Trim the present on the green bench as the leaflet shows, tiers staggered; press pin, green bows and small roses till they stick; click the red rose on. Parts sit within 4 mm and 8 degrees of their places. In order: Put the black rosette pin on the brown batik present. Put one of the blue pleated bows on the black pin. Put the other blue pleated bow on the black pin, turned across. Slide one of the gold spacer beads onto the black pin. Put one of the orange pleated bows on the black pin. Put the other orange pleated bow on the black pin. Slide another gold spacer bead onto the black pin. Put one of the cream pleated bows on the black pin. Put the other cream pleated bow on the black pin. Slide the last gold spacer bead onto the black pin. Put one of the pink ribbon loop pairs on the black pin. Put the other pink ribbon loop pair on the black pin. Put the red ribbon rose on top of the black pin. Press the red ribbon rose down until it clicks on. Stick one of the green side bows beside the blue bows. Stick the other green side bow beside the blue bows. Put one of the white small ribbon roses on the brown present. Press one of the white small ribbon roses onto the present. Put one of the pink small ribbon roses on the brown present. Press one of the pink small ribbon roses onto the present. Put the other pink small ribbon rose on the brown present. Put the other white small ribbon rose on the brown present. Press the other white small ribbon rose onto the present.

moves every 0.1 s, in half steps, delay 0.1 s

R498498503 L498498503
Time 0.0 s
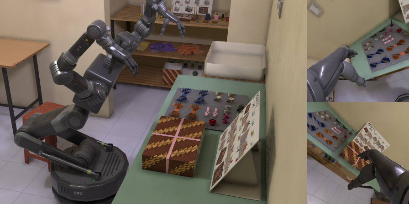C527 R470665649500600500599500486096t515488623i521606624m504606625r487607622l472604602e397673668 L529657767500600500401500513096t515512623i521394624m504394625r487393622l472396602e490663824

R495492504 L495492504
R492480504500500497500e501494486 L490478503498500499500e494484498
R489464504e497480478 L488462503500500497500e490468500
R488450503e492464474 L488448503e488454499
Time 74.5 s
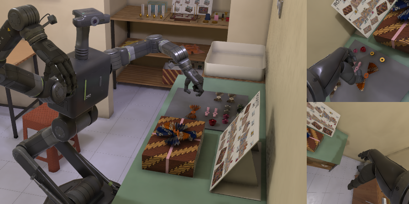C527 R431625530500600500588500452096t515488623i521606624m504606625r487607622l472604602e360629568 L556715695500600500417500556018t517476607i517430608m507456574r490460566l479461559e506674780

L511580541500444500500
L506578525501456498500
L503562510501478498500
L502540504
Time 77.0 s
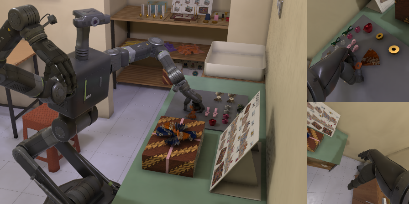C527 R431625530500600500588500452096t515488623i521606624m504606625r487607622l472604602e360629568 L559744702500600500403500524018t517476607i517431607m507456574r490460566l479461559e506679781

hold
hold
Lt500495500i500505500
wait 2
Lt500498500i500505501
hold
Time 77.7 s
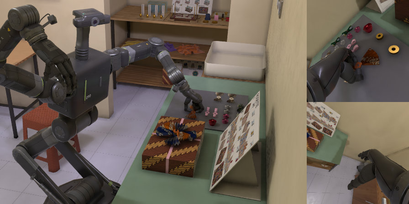C527 R431625530500600500588500452096t515488623i521606624m504606625r487607622l472604602e360629568 L559744702500600500403500524011t517472607i518435607m507456574r490460566l479461559e506679781

Lt500502500i500501500
Lt500499498i500502498m500500498r500500499l500500499
Lt500497498m500500497r500500497l500500497
Lt501495499i501504499m500500497l501500497
Lt501496499m500500497r500500497
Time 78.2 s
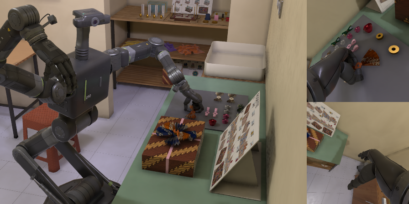C527 R431625530500600500588500452096t515488623i521606624m504606625r487607622l472604602e360629568 L559744702500600500403500524011t517472606i518437607m507456573r490460565l478461558e506679781

L502494501m500500497r500500497l501499498
L500480500m500500497l500499498
L500458497500502500500m500500497r500499498
L499436494500506500500t500496498i501505497m500500497r500499498l500500498
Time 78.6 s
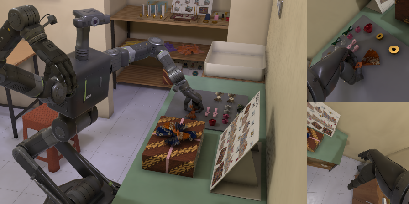C527 R431625530500600500588500452096t515488623i521606624m504606625r487607622l472604602e360629568 L559743702500600500403500524010t518471607i518437608m507456569r490460561l479460555e506679781

L497420488500512500500
L494406478500518500500m500500497r500499497l500499498
L489400462500520500500
L484402448500522500500
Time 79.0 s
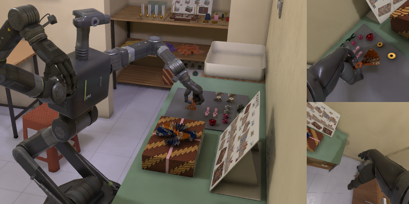C527 R431625530500600500588500452096t515488623i521606624m504606625r487607622l472604602e360629568 L558728700500600500405500531010t518471607i518436608m507456565r490459559l479460553e505677782

L481414433502522501500m500499498r499499499l500499499
L478424423500522503500e542462451
L475434414499522502500
L471442408500522500500
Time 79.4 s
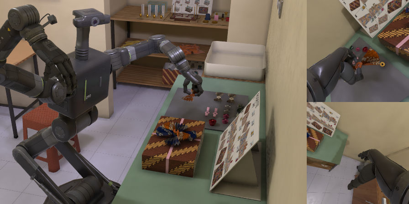C527 R431625530500600500588500452096t515488623i521606624m504606625r487607622l472604602e360629568 L554711688500600500411500545010t518471607i518436608m507455563r490458557l478458551e512672775

L469454402500522500500
L469460399500522500500
L468468396497522500500
L468474393498524499500e535472414
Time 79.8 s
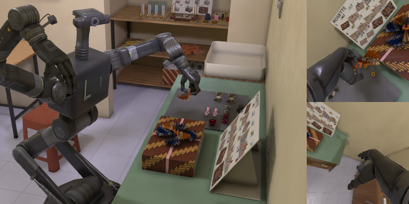C527 R431625530500600500588500452096t515488623i521606624m504606625r487607622l472604602e360629568 L548701669500600501418499558010t518471607i518436608m507455562r490458557l478458551e520665761

L468480396500522500500e530474410
L467482395500522500500e525474406
L467488395497522500500e520482410
L467492395497522500500
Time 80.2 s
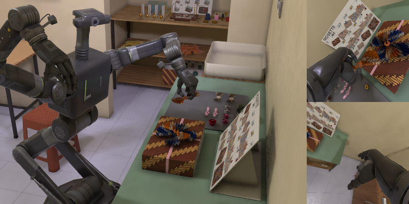C527 R431625530500600500588500452096t515488623i521606624m504606625r487607622l472604602e360629568 L542697647500600501428499570010t518471607i518436608m507455562r490458557l478458551e527660743

L468494396498522499500
L468496396498522499500
L468502403498522499500
L473510417497520500500e499504424
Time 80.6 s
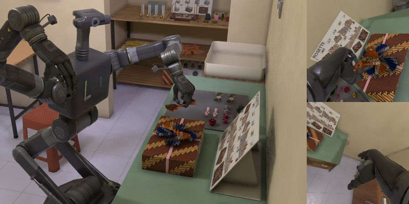C527 R431625530500600500588500452096t515488623i521606624m504606625r487607622l472604602e361629568 L536696626500600501440499580010t518471607i518436608m507455562r490458557l478458551e529658724

L481520443500514500500e499508449
L492530474e501514476
L496526495498502499500e502512494
L499514504
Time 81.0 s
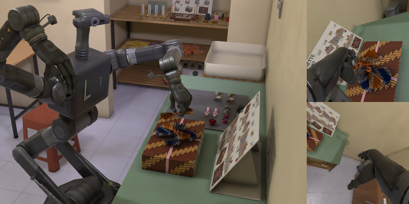C527 R431625530500600500588500452096t515488623i521606624m504606625r487607622l472604602e360629568 L531700613500600501448499585010t518471607i518436608m507455562r490458557l478458551e529659712

hold
hold
hold
hold
hold
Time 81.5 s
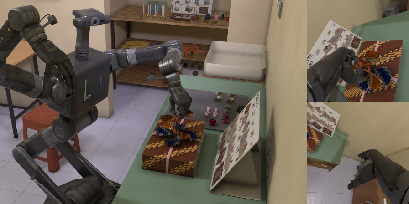C527 R431625530500600500588500452096t515488623i521606624m504606625r487607622l472604602e360629568 L531702613500600500448500586010t518471607i518436608m507455562r490458557l478458551e529660713

L499498504
hold
L499496504
hold
hold
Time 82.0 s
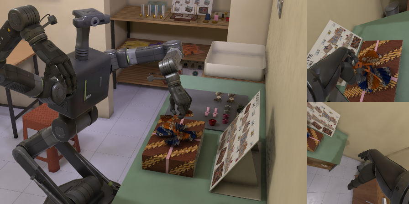C527 R431625530500600500588500452096t515488623i521606624m504606625r487607622l472604602e360629568 L531702613500600500448500586010t518471607i518436608m507455562r490458557l478458551e529660713

hold
L500510503t499498499i500505498m500500501r500499499
L500520503i500504498r500499500
L500530503t499499499m500501502r500500501l501501501
L500528503i501503499m500501503r500501502l501501502
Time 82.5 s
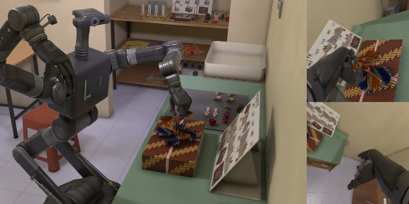C527 R431625530500600500588500452096t515488623i521606624m504606625r487607622l472604602e360629568 L531704613500600500448500586010t517471607i518437608m507455563r490457556l478458551e530661713

L499528502m500501503r500501502l501501502
L499526502t500499499m500500503r500501502l500501502
L498532503
L498536503
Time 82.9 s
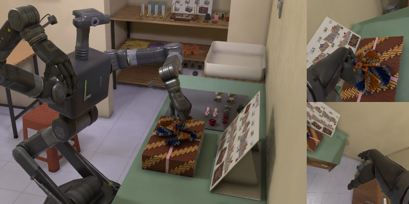C527 R431625530500600500588500452096t515488623i521606624m504606625r487607622l472604602e360629568 L532709613500600500448500586010t517471607i518437608m507456567r490458559l479459553e530664713

L500534503m500500501r500500501l501500501
L500530503
L500522503t500500499r500500501e501506498
L499512502
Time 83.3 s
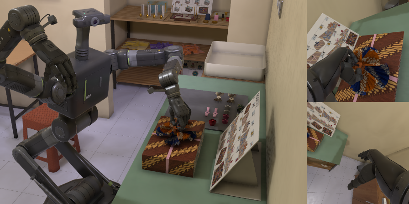C527 R431625530500600500588500452096t515488623i521606624m504606625r487607622l472604602e360629568 L532717613500600500448500586010t517471607i518437608m507456568r490459560l479460555e531668713

L499502502
hold
hold
hold
Li500501500
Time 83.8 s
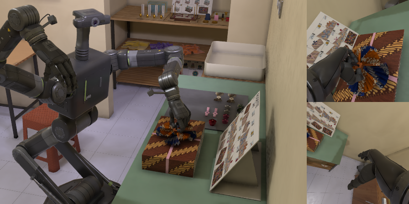C527 R431625530500600500588500452096t515488623i521606624m504606625r487607622l472604602e361629568 L531718613500600500448500586010t517472607i518437608m507456568r490459561l479460555e531669713

Li500501500
Lt500501500i500499500
Lt500502500i500498500
Lt500503500i500497499
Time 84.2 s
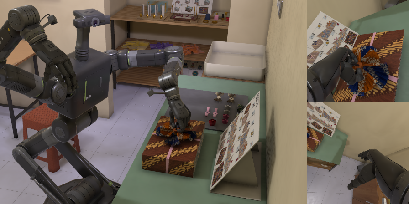C527 R431625530500600500588500452096t515488623i521606624m504606625r487607622l472604602e361629568 L531718613500600500448500586011t517472606i518437608m507456568r490459561l479460555e531669713

Li499495500m500500502r500500502l500500502
hold
hold
L500488503
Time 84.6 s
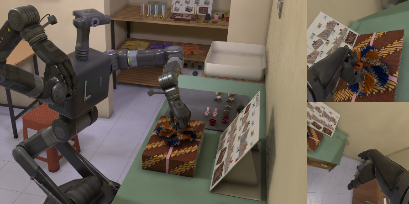C527 R431625530500600500588500452096t515488623i521606624m504606625r487607622l472604602e361629568 L531718613500600500448500586016t517475606i517432608m507456570r490459562l479460557e531669713

L500470503t499501500i500499500
L501446506500502500500m500500501r500501501l500501501
L500426513500504500500t500500501m500500503r500500502
L509428542500504500500t501499500r500500502l500500501
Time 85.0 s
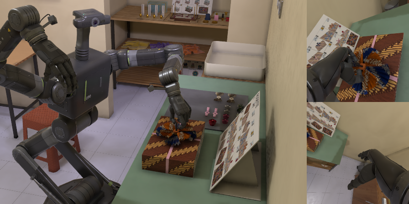C527 R431625530500600500588500452096t515488623i521606624m504606625r487607622l472604602e361629568 L532712614500600500449500586017t516476606i517431608m507456571r490459563l479460557e530666714

L522452584500506500500m500500503r500500502l500500502e499484582
L531482618500508500500e496502615
L534498631499508502500r500501501e489514627
L532510630500508503500e480520626
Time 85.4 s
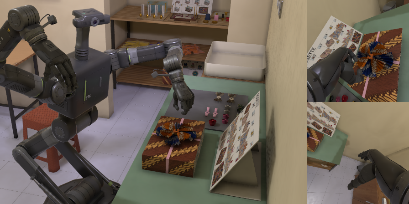C527 R431625530500600500588500452096t515488623i521606624m504606625r487607622l472604602e360629568 L536704630501600500453500588016t517475606i517431608m507456574r490459566l478461559e530663728

L534516628502508501500
L532526627502508501500
L531538621500508500500
L530558613500508500500
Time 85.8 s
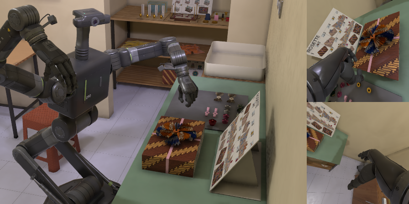C527 R431625530500600500588500452096t515488623i521606624m504606625r487607622l472604602e360629568 L543708655500600500458500591016t517474606i517431608m507456574r490460566l478461559e525668752

L525576599500508500500
L519588574502506501500
L512588547502506501500
L506578525e489516514
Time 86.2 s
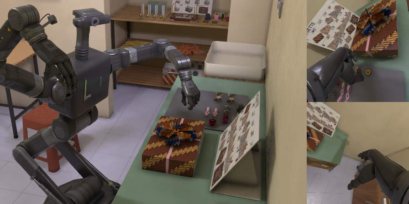C527 R431625530500600500588500452096t515488623i521606624m504606625r487607622l472604602e360629568 L548723673500600500462500593016t517474606i517431608m507456574r490460566l478461559e516676769

L501560508500504500500
L500536503
L500516500
hold
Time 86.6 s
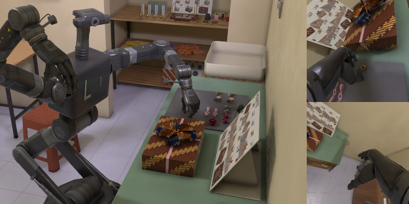C527 R431625530500600500588500452096t515488623i521606624m504606625r487607622l472604602e360629568 L548734675500600500464500593016t517474606i517431608m507456574r490460566l478461559e515679771

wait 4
L500498500
hold
hold
hold
L500508500
L502520501
L502530501
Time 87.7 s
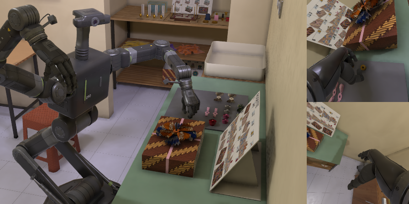C527 R431625530500600500588500452096t515488623i521606624m504606625r487607622l472604602e360629568 L548735675500600500464500593016t517474606i517431608m507456574r490460566l478461559e515679771

L500534503
L499534502
L499530502
L500520500
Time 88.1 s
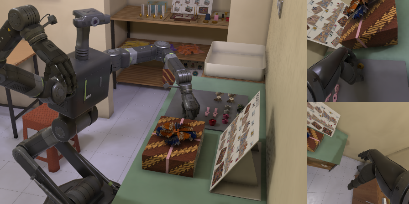C527 R431625530500600500588500452096t515488623i521606624m504606625r487607622l472604602e360629568 L548741675500600500464500593016t517474606i517431608m507456574r490460566l478461559e515681770

L500512500
L500506500
hold
hold
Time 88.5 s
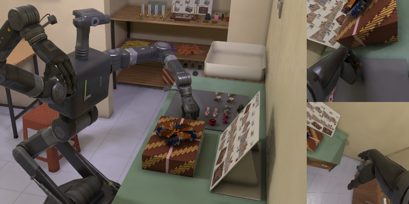C527 R431625530500600500588500452096t515488623i521606624m504606625r487607622l472604602e360629568 L548744675500600500464500593016t517474606i517431607m507456574r490460566l478461559e515682770

Lt500496500i500504500
hold
Lt500496500i500504500
L499500502i500504501
Lt500498500i500504501
